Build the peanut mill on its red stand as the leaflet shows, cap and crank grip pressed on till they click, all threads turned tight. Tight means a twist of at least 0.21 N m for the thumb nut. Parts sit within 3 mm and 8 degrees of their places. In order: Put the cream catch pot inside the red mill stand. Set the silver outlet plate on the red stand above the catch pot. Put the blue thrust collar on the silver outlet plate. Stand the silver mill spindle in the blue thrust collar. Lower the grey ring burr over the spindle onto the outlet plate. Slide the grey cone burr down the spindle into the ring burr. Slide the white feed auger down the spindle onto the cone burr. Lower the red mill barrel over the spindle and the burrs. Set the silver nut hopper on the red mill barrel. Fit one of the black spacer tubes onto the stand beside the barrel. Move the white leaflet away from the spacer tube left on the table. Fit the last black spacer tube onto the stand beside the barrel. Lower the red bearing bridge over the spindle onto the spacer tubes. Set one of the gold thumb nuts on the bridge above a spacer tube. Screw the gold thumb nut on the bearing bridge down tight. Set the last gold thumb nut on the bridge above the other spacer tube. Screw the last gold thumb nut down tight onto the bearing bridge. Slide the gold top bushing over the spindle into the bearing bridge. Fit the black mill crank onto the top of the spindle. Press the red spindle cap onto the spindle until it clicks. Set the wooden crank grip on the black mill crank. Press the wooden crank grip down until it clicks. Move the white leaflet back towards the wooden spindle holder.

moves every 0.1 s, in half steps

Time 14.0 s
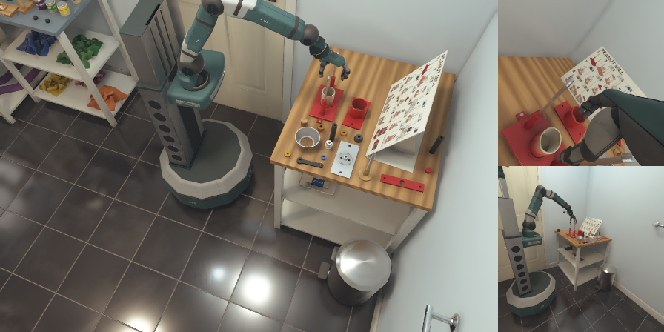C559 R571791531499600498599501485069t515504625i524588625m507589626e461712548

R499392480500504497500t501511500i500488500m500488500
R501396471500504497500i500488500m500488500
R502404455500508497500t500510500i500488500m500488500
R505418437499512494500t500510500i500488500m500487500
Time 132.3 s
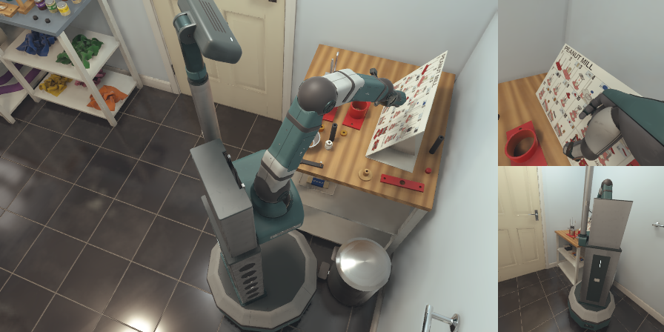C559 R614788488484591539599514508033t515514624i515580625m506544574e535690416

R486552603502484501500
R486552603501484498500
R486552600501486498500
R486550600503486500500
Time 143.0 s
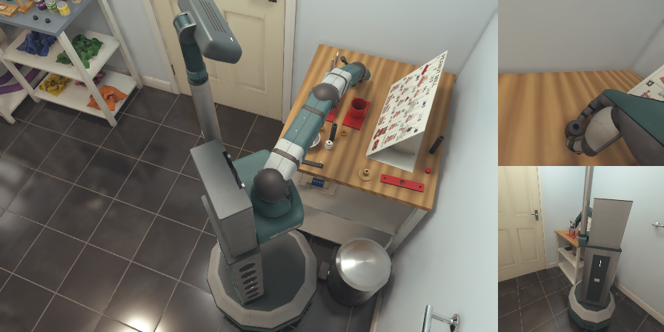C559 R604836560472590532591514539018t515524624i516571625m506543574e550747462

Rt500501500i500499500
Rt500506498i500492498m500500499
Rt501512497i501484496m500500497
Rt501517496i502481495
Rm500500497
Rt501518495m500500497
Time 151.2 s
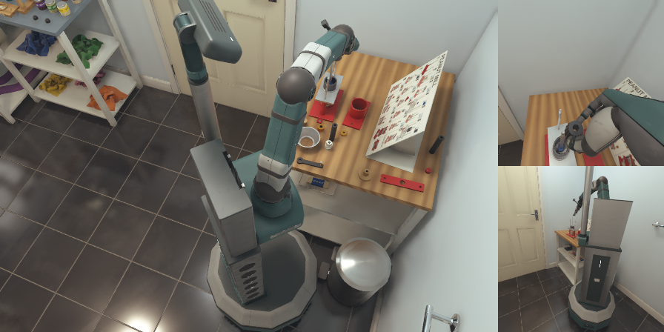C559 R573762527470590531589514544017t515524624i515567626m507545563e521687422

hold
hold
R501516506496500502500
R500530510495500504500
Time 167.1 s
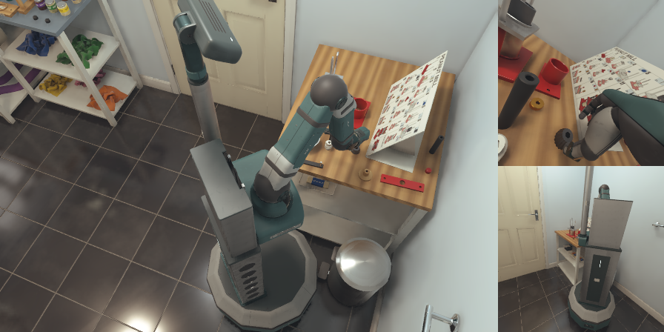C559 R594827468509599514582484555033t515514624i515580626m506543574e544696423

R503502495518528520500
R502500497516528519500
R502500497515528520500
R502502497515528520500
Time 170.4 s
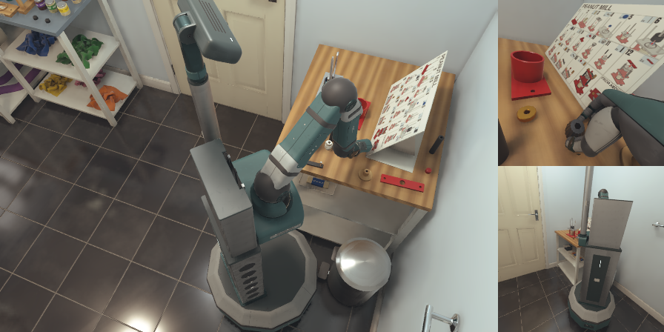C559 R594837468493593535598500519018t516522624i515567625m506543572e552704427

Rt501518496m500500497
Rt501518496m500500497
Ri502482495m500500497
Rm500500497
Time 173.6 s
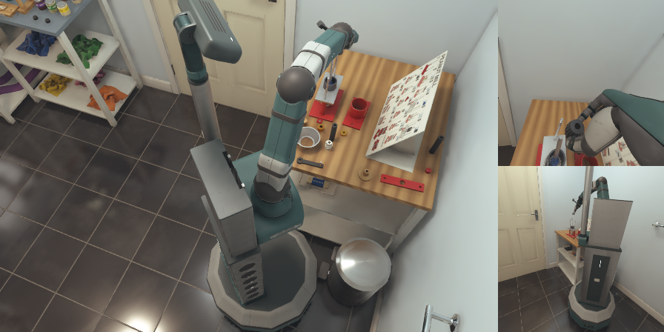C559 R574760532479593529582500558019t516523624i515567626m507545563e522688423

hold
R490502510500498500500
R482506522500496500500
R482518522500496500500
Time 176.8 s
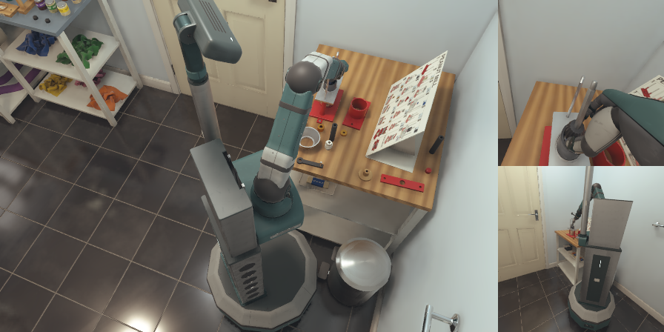C559 R572798534479593528580500559020t515522624i515568626m507545563e528697437

Rt500497500i500503500
Rt500495500i500505500
Rt500494500i500509500m500499505
Rt500497500i500506500m500498507
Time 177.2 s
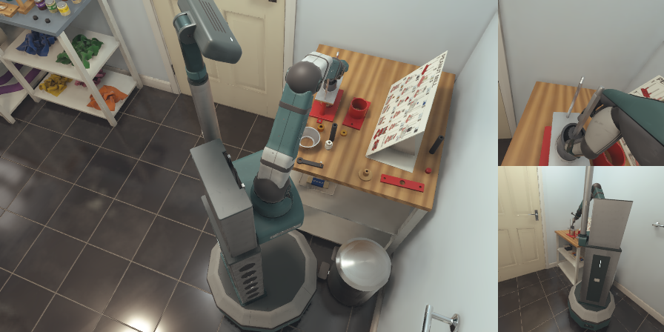C559 R572798534479593529580500559028t515517624i515575626m507544565e528697437

Rm500499508
R500498500t500501500m500500506
R500480500m500500505
R500460500
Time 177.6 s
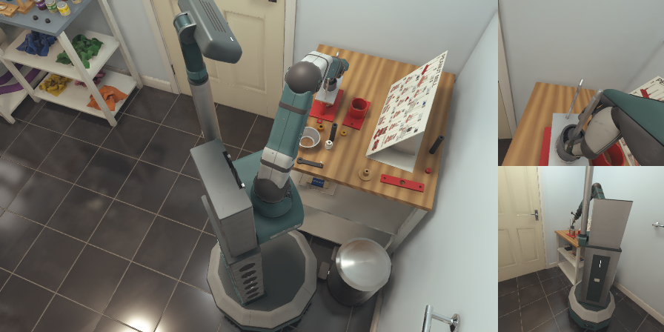C559 R572796534479593528580500559028t515517624i515576626m507543573e528696436

R498448499
R500452500
R500470500
hold
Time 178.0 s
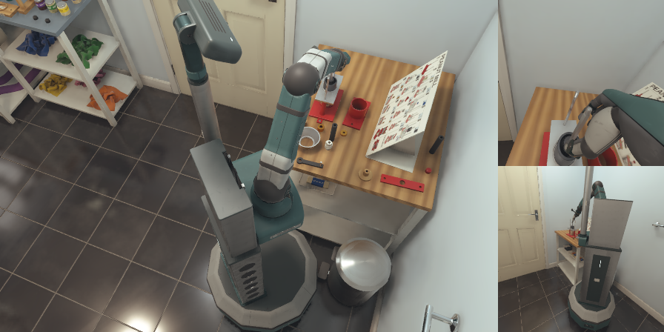C559 R572788534479593529580500559028t515517624i515576626m507543574e526694433

hold
R500500500
R500496500
R500478500
R500456500
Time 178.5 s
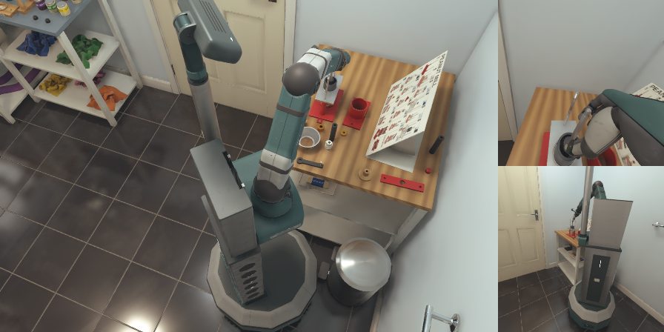C559 R572786534479593528580500559028t515517624i515576626m507543574e526693432

R501432498
R501420498
R500426500
R500444500
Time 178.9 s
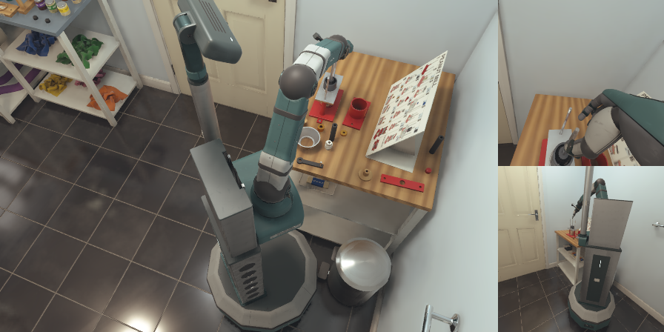C559 R572772534479593529581500559028t515517624i515576626m507543574e523690427

R500468500
R500488500
hold
hold
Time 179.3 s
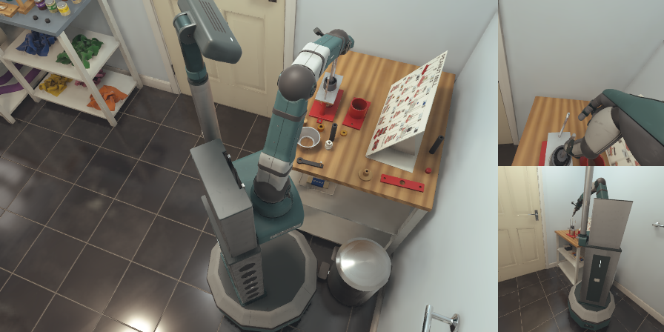C559 R572768534479593528580500559028t515517624i515576626m507543574e522689426

hold
Rt500497501i501504501m499500505
Rt500488501i503514501m499505522
Rt500478500i505520500m498528543
Rt500475498i506524498m499552544
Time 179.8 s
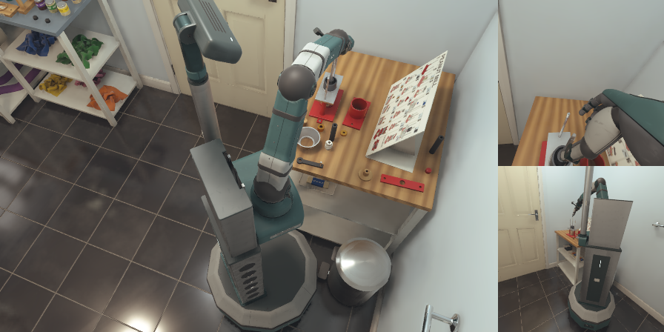C559 R572768534479593529580500559058t515501626i519593627m504556609e522689426

Rt500482497i506516497m500552527
Rm503538508
Ri502502499m502518500
hold
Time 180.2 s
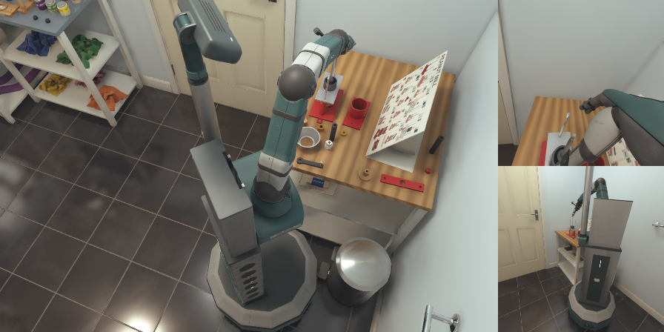C559 R572768534479593529580500559096t515488623i523602626m506605625e522689426

hold
R500496500
R500486500e500486500
R500470500e500470500
R500456500e500458500
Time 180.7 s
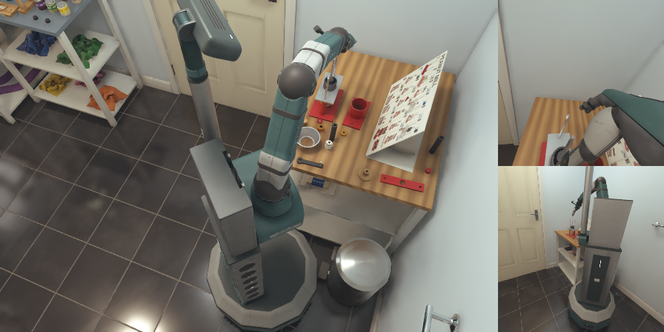C559 R572765534479593529580500559096t515488623i523602626m506606625e522686426

R501448498e500454497
R500446500e498454496
R500450500e500456497
R500456500e498456499
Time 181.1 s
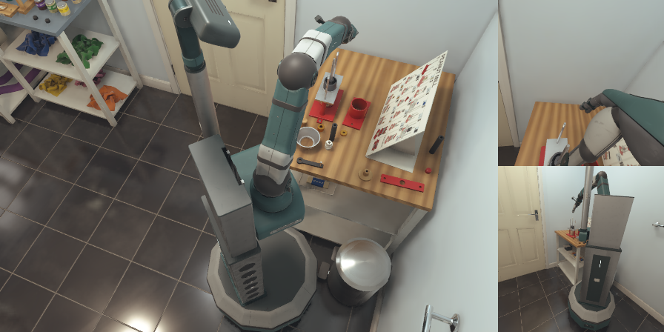C559 R572754534479593529580500559096t515488623i523602626m506606625e522677425

R500458500e500456500
R501458498e500456500
R498458499e500456500
R500456500e500456500
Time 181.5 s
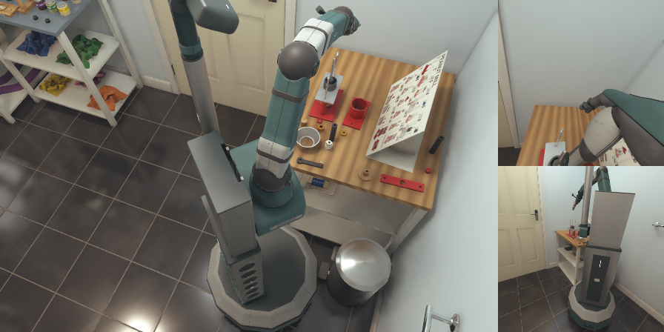C559 R572745534479593529580500559096t515488623i523602626m506606625e522668425

R500456500e500456500
R501456498e500456500
R501456498e500456500
R500462500e500456500
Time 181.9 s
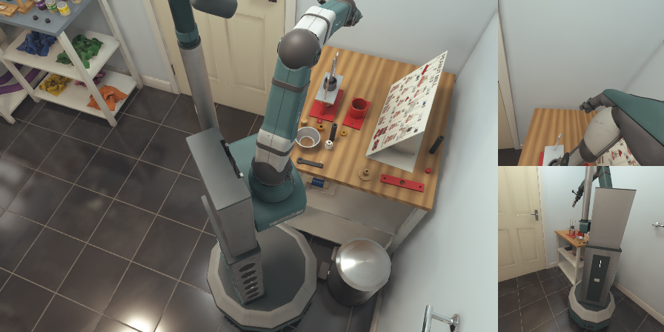C559 R572736534479593529580500559096t515488623i523602626m506606625e522659425

R500474500e502460504
R500488500
R500496500
hold
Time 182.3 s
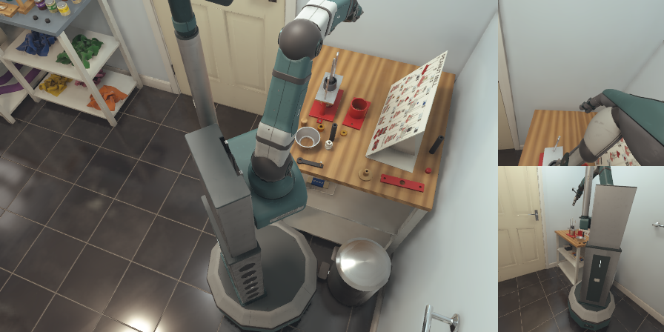C559 R572733534479593528580500559096t515488623i523602626m506606625e523654426

hold
hold
hold
R499516484502502501500t500506502i501500500m500496500
R499536467502504501500t500518502i500491500m500488500
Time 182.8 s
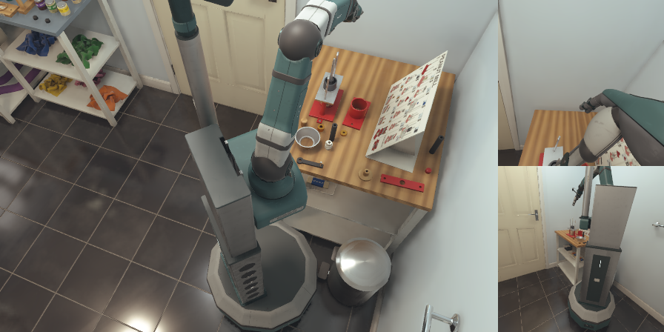C559 R572734533479593529581500559096t515489623i524601626m506605625e522654425

R495556448502506501500m500487500
R495568438502506501500i500493499m500488500
R494578432502506501500t500508499i500493499m500488500
R494582429502508501500t500511499i500490499m500488500
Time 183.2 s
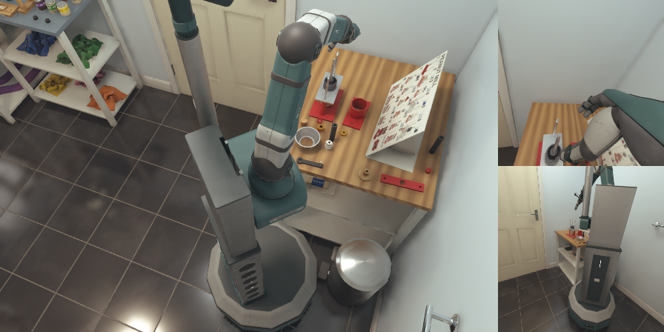C559 R570747521480593531583500555068t515507625i523590626m506589625e522652422

R495582428502508501500t500505500i500489500m500488500
R496582426500508500500t500504500i500495500m500495500
R495582428499508502500t500503500i500495500m500496500
R495582428500510503500t500502500i500499500m500499500
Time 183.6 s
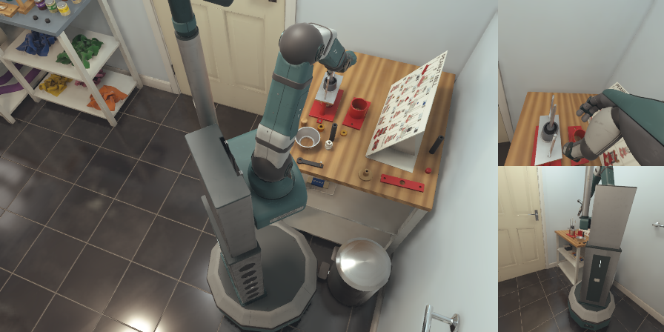C559 R569764507481592533586500550051t515514624i523581625m506579625e523652421

R495582428502510501500t500508499i500496499m500496499
R494582425502510501500t500502500i500498500m500498500
R494582425500510500500t500509499i500495500m500495499
R495582428500510500500t500498501i500500501m500501501
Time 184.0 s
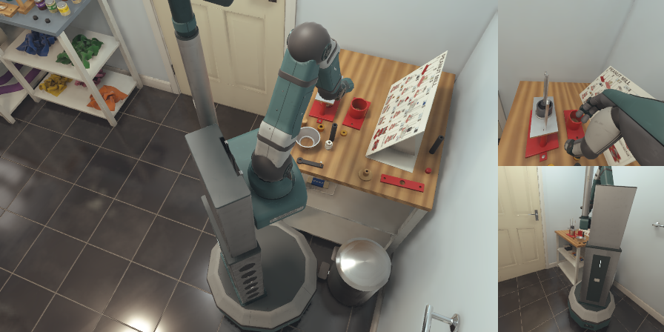C559 R568781492483592535590500544042t515519624i523577625m506576625e528655425

R496584429502512501500
R495586431502512501500
R495590435502512501500t500498500m500501500
R496594443500510500500
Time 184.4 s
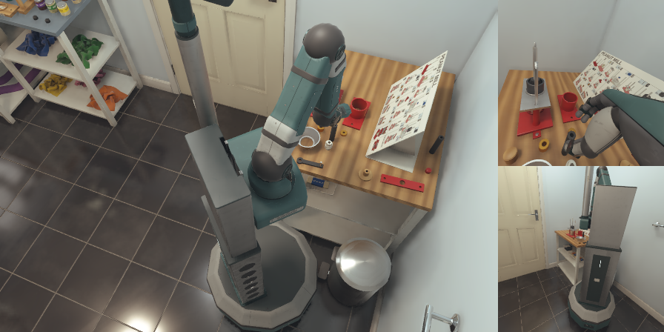C559 R566798478485591538593500537045t515517625i523577626m506577626e539665434

R499596460500506500500
R500594476500504500500
R501580488
R501560496
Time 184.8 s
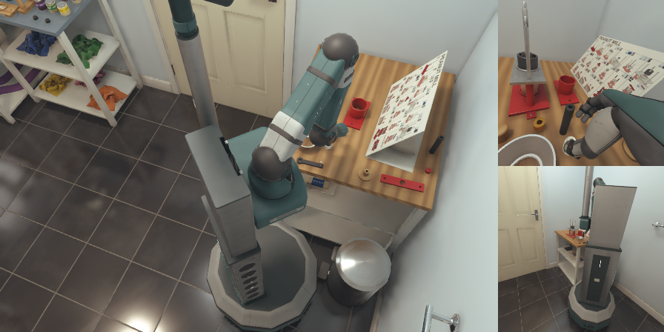C559 R566817472486591538594500533046t515517625i523577626m506577625e552682445

R501536498
R501520498
R501510498
R500506500
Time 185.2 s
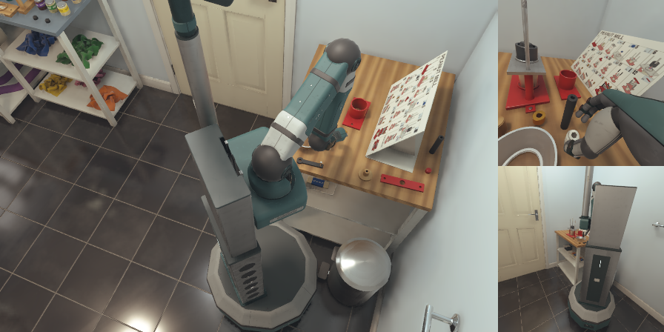C559 R566822472487591539594500533046t515517625i523577626m506577625e554688448

hold
hold
hold
R501514498
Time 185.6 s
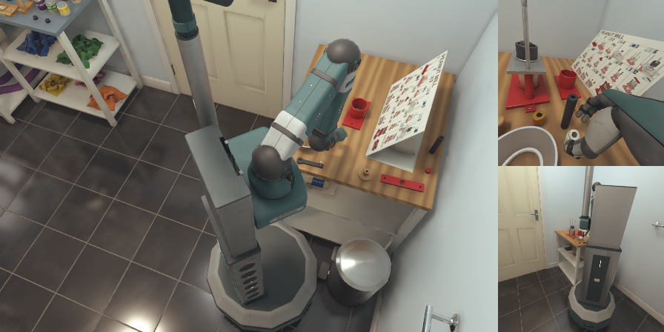C559 R566823472486591539594500533046t515517625i523577626m506577625e554689448

R501530498
R502538501
R502534501
R501520498
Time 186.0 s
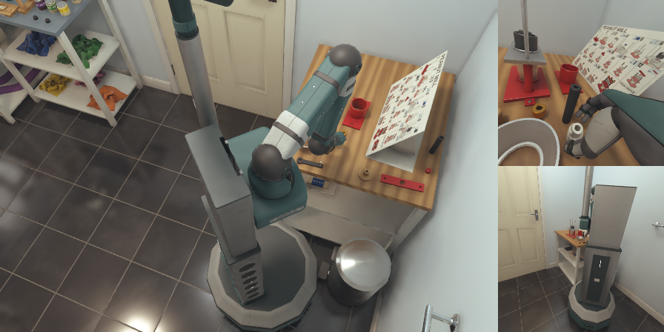C559 R566830472486591538594500533046t515517625i523577626m506577625e557696450

hold
hold
R500500500t500506500i500494500m500495500
hold
Ri500494500m500495500
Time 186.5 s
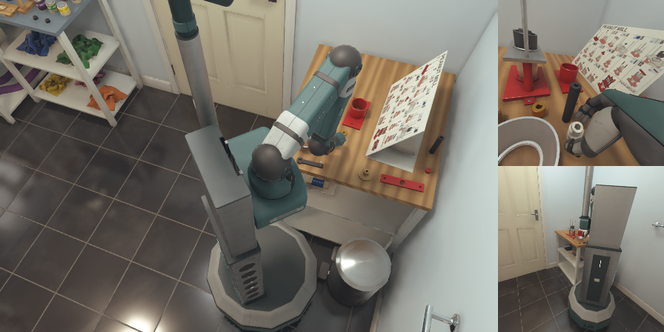C559 R566830472487591538594500533038t515520625i523573626m506574625e557697451

Rt500505500i500493500m500495500
Rt500505500i500493500m500495500
Rt500505500i500493500m500495500
Rt500505500i500493500m500495500
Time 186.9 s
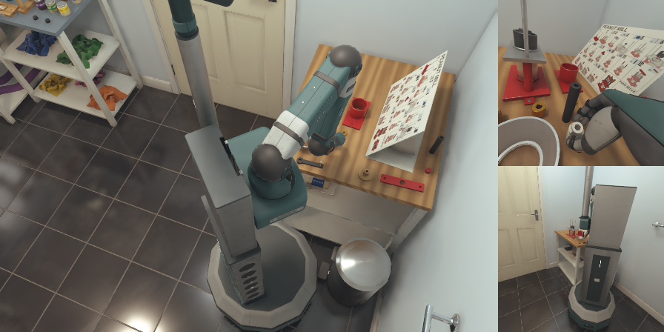C559 R566830472487591538594500533026t515526625i523566626m506568625e557697451

Rt500505500i500493500m500495500
Rt500500499i500499499m500495500
Rt500509498i499495498m500497499
Rt501517495i499492497m500495497
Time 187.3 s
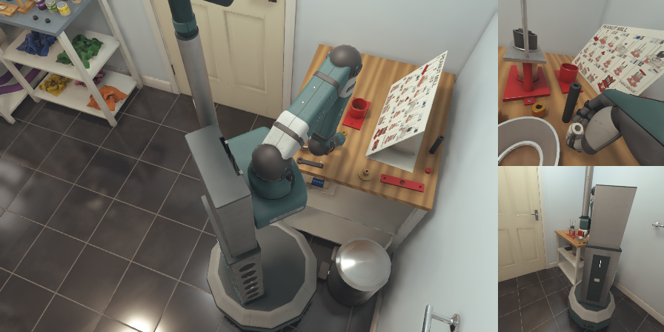C559 R566830472487591538594500533023t515525625i524563626m506564626e557697451

Rt502523493i499489497m500493496
Rm500492496
Rm499491497
Rm499490496
